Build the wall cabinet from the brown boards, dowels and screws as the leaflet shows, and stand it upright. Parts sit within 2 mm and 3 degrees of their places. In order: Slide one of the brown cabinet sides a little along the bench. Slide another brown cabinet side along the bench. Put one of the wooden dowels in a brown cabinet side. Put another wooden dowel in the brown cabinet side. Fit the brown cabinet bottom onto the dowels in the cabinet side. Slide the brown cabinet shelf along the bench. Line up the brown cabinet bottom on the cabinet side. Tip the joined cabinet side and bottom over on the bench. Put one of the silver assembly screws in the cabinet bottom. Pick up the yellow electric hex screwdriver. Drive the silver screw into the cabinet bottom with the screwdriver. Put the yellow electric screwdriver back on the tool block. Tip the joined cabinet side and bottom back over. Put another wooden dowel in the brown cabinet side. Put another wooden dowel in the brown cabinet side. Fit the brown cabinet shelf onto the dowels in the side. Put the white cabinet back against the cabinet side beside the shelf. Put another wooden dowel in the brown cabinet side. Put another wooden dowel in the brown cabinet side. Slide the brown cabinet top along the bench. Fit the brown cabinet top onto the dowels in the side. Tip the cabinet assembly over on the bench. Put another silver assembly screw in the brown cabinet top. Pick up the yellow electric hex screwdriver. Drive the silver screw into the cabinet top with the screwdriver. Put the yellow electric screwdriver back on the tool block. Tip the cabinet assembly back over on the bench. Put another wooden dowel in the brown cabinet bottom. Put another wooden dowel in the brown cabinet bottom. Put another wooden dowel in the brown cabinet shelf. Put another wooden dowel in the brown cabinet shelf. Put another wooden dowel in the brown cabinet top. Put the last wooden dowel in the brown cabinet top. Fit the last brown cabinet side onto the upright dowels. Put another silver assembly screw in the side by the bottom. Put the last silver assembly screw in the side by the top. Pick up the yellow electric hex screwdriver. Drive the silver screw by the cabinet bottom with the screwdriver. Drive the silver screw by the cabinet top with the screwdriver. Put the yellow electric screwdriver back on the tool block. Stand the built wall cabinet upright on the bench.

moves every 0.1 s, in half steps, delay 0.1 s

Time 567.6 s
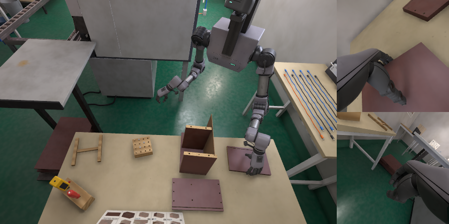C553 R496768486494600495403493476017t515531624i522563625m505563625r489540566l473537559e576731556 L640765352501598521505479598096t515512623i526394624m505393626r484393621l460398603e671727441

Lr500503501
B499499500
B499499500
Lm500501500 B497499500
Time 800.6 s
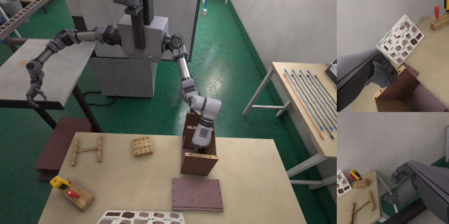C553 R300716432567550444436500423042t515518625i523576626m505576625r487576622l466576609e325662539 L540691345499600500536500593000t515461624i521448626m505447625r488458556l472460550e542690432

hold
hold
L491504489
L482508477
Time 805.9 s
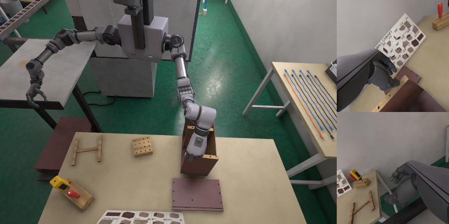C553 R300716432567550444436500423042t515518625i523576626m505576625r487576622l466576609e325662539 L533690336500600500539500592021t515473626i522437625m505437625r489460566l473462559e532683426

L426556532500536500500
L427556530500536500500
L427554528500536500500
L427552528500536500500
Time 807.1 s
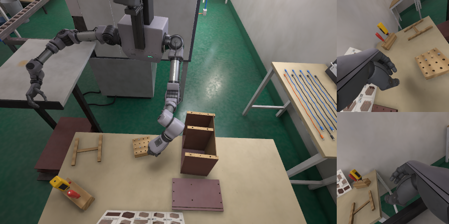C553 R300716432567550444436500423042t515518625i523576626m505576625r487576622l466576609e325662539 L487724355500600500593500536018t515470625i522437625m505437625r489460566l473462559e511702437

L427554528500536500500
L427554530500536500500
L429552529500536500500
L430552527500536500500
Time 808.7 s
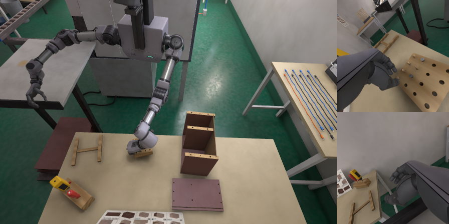C553 R300716432567550444436500423042t515518625i523576626m505576625r487576622l466576609e325662539 L458754367500600500599500485018t515470625i522437625m505437625r489460566l473462559e494699439

L500522500
hold
L498502499
L500502500t500497499i500501500m500501500
Lt500494499i500505500m500504500
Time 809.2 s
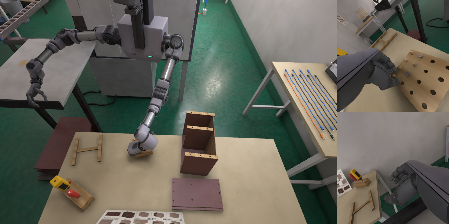C553 R300716432567550444436500423042t515518625i523576626m505576625r487576622l466576609e325662539 L458757367500600501599500485018t515469625i522437625m505437625r489460566l473462559e494698438

Lt500494500m500504500
Li500505500m500504500
Lt500496500i500505500m500504500
Lt500495500i500505500m500504500
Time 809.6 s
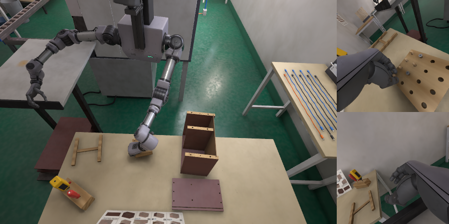C553 R300716432567550444436500423042t515518625i523576626m505576625r487576622l466576609e325662539 L458757367500600501599500485007t515464625i521443625m505442625r489460566l473462559e494698438

Lt500494500i499505500m500505500
Lt500494500i500505500m500505500
Lt500496499i500502500m500501500
Lt501492497i500503498m500502498r500500499l500500499
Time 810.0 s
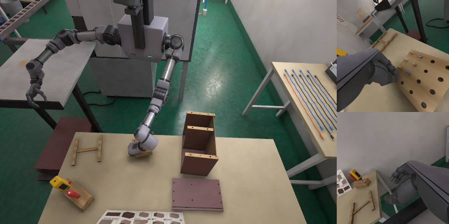C553 R300716432567550444436500423042t515518625i523576626m505576625r487576622l466576609e325662539 L458757367500600501599500485001t515461626i521446626m505445626r489460566l473462559e494698438

Lt501488495i500505497m500503497r500500497l500500497
Lm500504498
Lm500506498r500500497l500500498
Lt501491497i500504499m500507497r500500497l500500498
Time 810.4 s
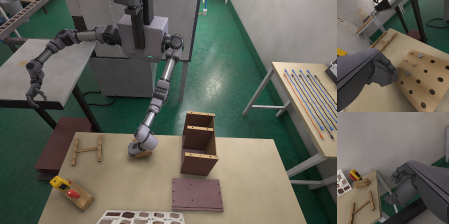C553 R300716432567550444436500423042t515518625i523576626m505576625r487576622l466576609e325662539 L458757367500600501599500485000t515458624i521448625m505444625r489460563l473462556e494698438

Lm500506498l500500498
Lr500500497l500500498
hold
Lr500499497l500499498
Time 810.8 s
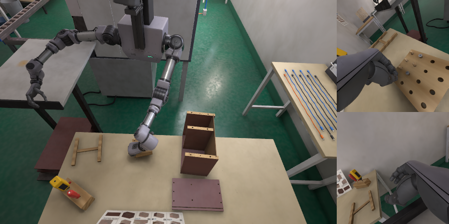C553 R300716432567550444436500423042t515518625i523576626m505576625r487576622l466576609e325662539 L458757367500600501599500485000t515459624i521448625m505445626r489460559l473462554e494698438

hold
hold
L500494500m500506497r500499498l500499499
L500486500
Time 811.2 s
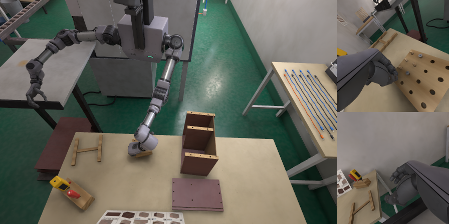C553 R300716432567550444436500423042t515518625i523576626m505576625r487576622l466576609e325662539 L458757367500600501599500485000t515459624i521448625m505444626r488458557l473461552e494698438

L500474500
L501464498
L510448498500496500500
L522432495500490500500
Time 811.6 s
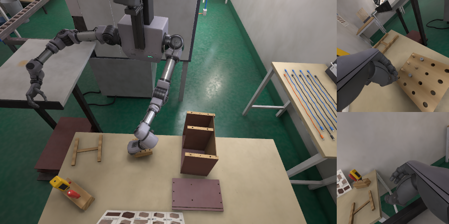C553 R300716432567550444436500423042t515518625i523576626m505576625r487576622l466576609e325662539 L459749367500600500599500486000t515459624i521448625m505445625r488458556l472461552e494699438

L539422494500484500500
L553418490500480500500
L560418488500476500500
L557420488500476500500
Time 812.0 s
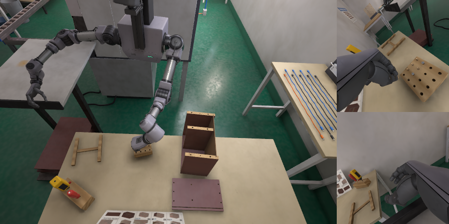C553 R300716432567550444436500423042t515518625i523576626m505576625r487576622l466576609e325662539 L469731365500600500600500501000t515459624i521448625m505445625r488458556l472461552e500702439

L556420489502476501500
L557420488501476498500t501491497m500507496r500499500l500499499
L560418488501476498500
L557420488500478500500
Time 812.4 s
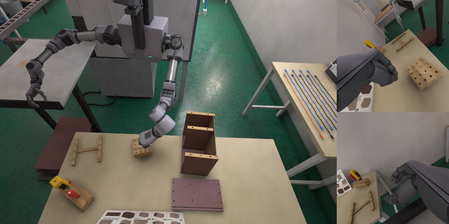C553 R300716432567550444436500423042t515518625i523576626m505576625r487576622l466576609e325662539 L481714362500600500598500519000t515459624i521448625m505445625r488457556l472460551e508700435

L557418488500478500500
L557420488500476500500
L561422486502474501500
L566428487502472501500
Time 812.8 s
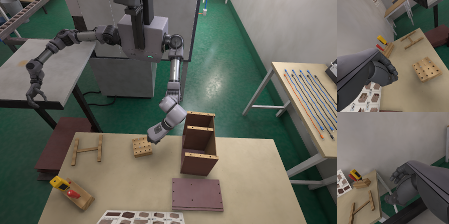C553 R300716432567550444436500423042t515518625i523576626m505576625r487576622l466576609e325662539 L494697359500600500593500536000t515459624i521448625m505445625r488457556l472460551e517694431

L575434485500470500500
L581444484498468499500
L585460483500466500500
L587474484500464500500
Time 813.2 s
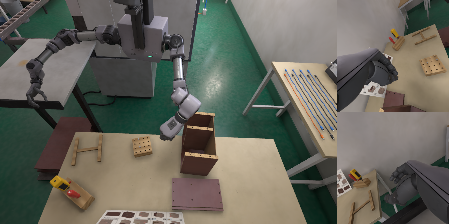C553 R300716432567550444436500423042t515518625i523576626m505576625r487576622l466576609e325662539 L511685356500600500582500557000t515459624i521448625m505445625r488457556l472460551e529689428

L584488484500464500500
L587496484500464500500
L587504484501464498500
L588508482500464497500
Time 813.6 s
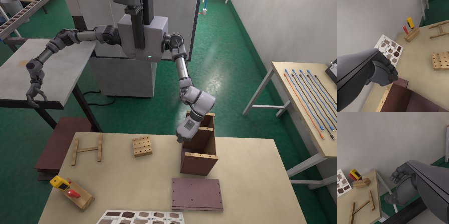C553 R300716432567550444436500423042t515518625i523576626m505576625r487576622l466576609e325662539 L529683352500600501564500577000t515459624i521448625m505445625r488457556l472460551e540687430

L585512483498466499500
L582514483498466499500
L577518486500468500500
L566522487500472500500
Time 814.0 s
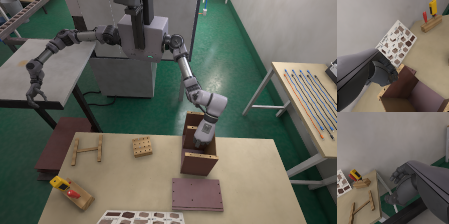C553 R300716432567550444436500423042t515518625i523576626m505576625r487576622l466576609e325662539 L547686348500600500543500590000t515459624i521448625m505445625r488457556l472460551e549686432

L540526492498482499500
L515526497
L500518500
hold
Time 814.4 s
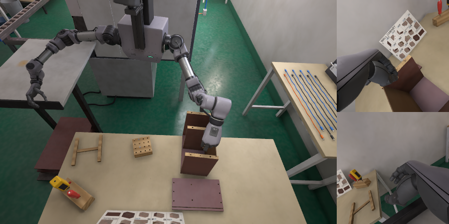C553 R300716432567550444436500423042t515518625i523576626m505576625r487576622l466576609e325662539 L552691347500600500536500593000t515459624i521448625m505445625r488457556l472460551e552688435

Lt500492497i500503499
hold
hold
L509502489
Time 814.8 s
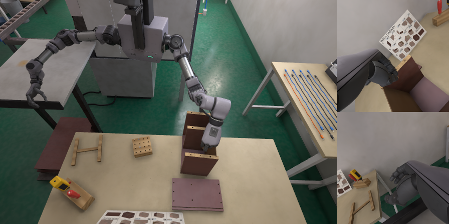C553 R300716432567550444436500423042t515518625i523576626m505576625r487576622l466576609e325662539 L552691347500600500536500593000t515459624i521449625m505445625r488457556l472460551e551688435

L519504477501500498500
L527504468503500497500
L531504463501500496500
L531508466501500496500
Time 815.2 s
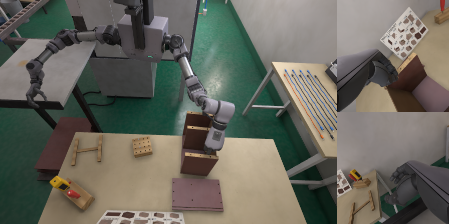C553 R300716432567550444436500423042t515518625i523576626m505576625r487576622l466576609e325662539 L557692341502600501536498593000t515459624i521449625m505445625r488457556l472460551e549682430

L525510474501500496500
L513512485
L505512494
L500510500
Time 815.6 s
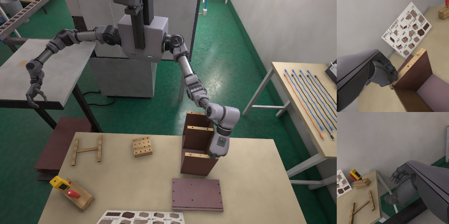C553 R300716432567550444436500423042t515518625i523576626m505576625r487576622l466576609e325662539 L561694337504600502536497593000t515459624i521449625m505445625r488457556l472460551e548678428

L500506500
L500504500
hold
hold
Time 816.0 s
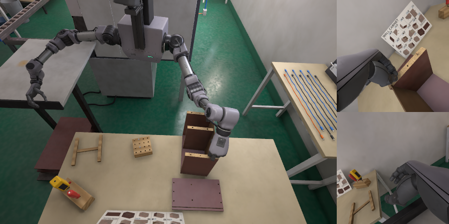C553 R300716432567550444436500423042t515518625i523576626m505576625r487576622l466576609e325662539 L561695337504600501536497593000t515459624i521449625m505445625r488457556l472460551e548679428

L502506501
L502510501t500493498i500501499m500505497
Lt500498500i500501500m500502500
Lt500501500i500499500m500499500
L502504501
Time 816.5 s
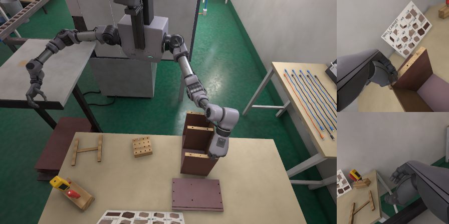C553 R300716432567550444436500423042t515518625i523576626m505576625r487576622l466576609e325662539 L561696337504600501536498593000t515460625i521448625m505445625r488457556l472460551e548679429

L502502501i500499500m500499500
Lt500501500i500498500m500499500
L502496501t500503500i500496500m500497500
L500488500t500507500i501490500m500493500r500501503l500501502
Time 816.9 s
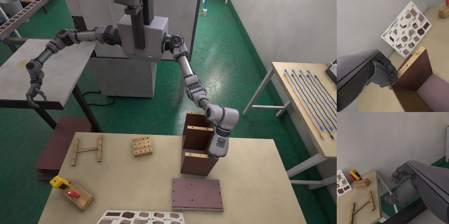C553 R300716432567550444436500423042t515518625i523576626m505576625r487576622l466576609e325662539 L561696338504600502536497593003t515462624i521446625m505442625r488457556l472460551e548679429

L500478497i501489500m500492500r500502506l501502505
L497478487497500503500m500495500r500503507l501503506
L497486479498500506500t500502500i500498500m500500501r500502506l500501505
L497498479i500501500m500503500r500501504l500500504
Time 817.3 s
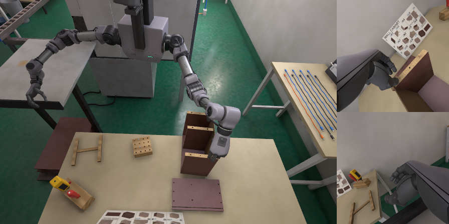C553 R300716432567550444436500423042t515518625i523576626m505576625r487576622l466576609e325662539 L561692335502600501536499593017t515468624i522436625m505435625r489460563l473463557e547675427

L497504485499500504500i500502501
L498510493
L498514499r500500501
L497520503
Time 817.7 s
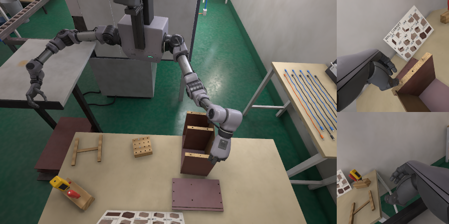C553 R300716432567550444436500423042t515518625i523576626m505576625r487576622l466576609e325662539 L560693333500600500536500593017t515469624i522437626m505438625r489460565l473462559e546673426

L497522503
L497526503
L496528505
L496532505
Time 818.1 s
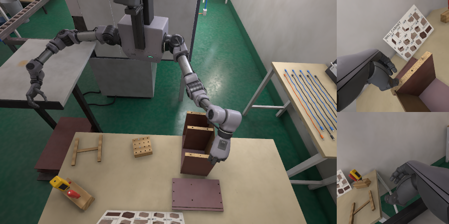C553 R300716432567550444436500423042t515518625i523576626m505576625r487576622l466576609e325662539 L560694333500600500536500593016t515469624i522437626m505438625r489460566l473462559e546674426

L496536505
L495538506
L495542506t501500501
L495546509
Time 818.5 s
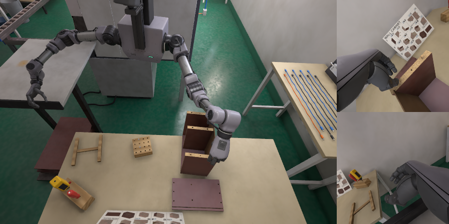C553 R300716431567550444436500423042t515518625i523576626m505576625r487576622l466576609e325663539 L560695333500600500536500593016t515468624i522437626m505438625r489460566l473462559e546676427

L495548509
L494550508
L494550508
Lt500502502
